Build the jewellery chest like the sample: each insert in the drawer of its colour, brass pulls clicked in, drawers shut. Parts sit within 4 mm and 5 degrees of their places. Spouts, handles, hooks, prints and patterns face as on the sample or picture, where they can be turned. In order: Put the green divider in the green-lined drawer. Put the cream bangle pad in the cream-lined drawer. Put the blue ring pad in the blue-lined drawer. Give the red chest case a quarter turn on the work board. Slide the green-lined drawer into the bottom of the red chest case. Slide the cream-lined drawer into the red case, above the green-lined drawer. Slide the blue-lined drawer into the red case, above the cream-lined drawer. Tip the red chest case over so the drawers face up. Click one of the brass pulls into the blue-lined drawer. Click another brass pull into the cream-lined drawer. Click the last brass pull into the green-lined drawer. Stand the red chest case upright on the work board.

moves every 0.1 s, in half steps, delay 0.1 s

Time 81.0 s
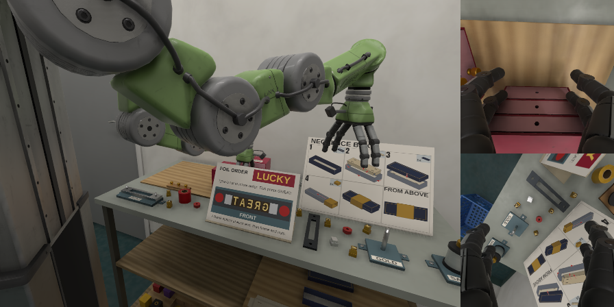C516 R587544401500600500472500596126t518426647i518574647m482574647r482426647e528497353 L519593485493600503461500408091t518554647i518447647m482447647r482553647e468539428

L496412498512500526500t500502500i500497500m500498500r500503500
L491424500516500536500t500508500i500492500m500492500r500508500
L488446503519500544500t500513500i500487500m500487500r500513500
L487476505521500550500t500515500i500483500m500483500r500517500
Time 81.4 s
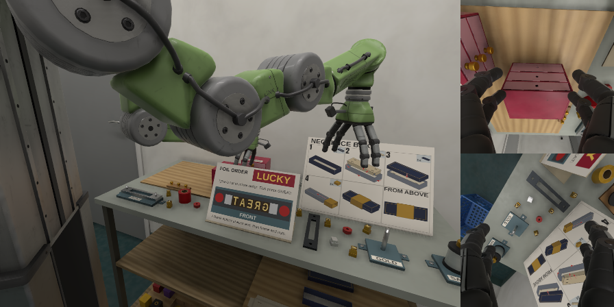C516 R587544401500600500472500596126t518426647i518574647m482574647r482426647e528497353 L516579486466593515460500408111t518564647i518437647m482437647r482563647e476530429

L486500502520500551500t500517497i500482497m500482497r500518497
L486518502520500547500t500515496i500484495m500484495r500516495e549488503
Re504504502 L488526501517502539500t500511496e528490502
L491526500512502526500t500507497
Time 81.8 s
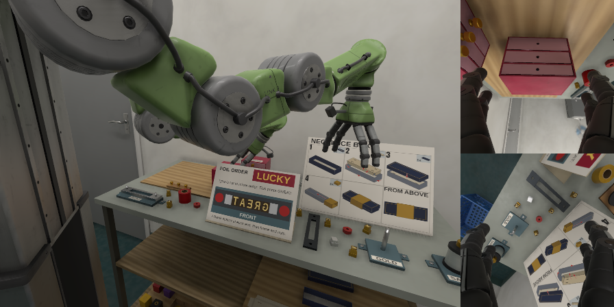C516 R587544401500600500472500596126t518426647i518574647m482574647r482426647e528497353 L513582487441576525460499408126t518581643i518420643m482420643r482580643e486527429

L495520497508500515500
L496508498506500507500t500500499
hold
L497498496
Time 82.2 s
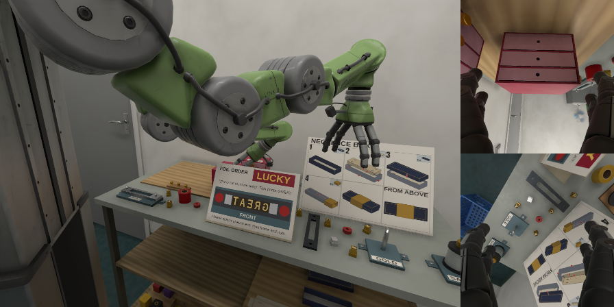C516 R587544401500600500472500596126t518426647i518574647m482574647r482426647e528498353 L513585488435571528460500408126t518582642i518418642m482418642r482582642e488527430

hold
hold
L493504501
L485514504
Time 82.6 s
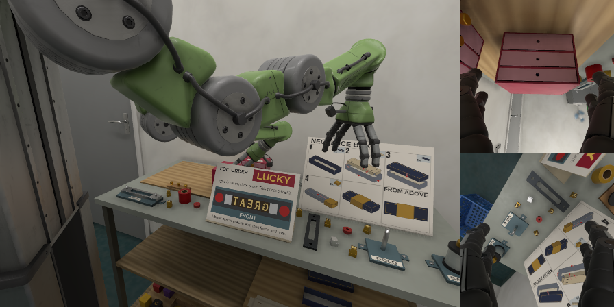C516 R587544401500600500472500596126t518426647i518574647m482574647r482426647e528497353 L512586488435571528460500408126t518582642i518418642m482418642r482582642e488528429

L472526507
L466534511
L469528510500500500500
L480518506t500497502i500504502m500503502r500496502
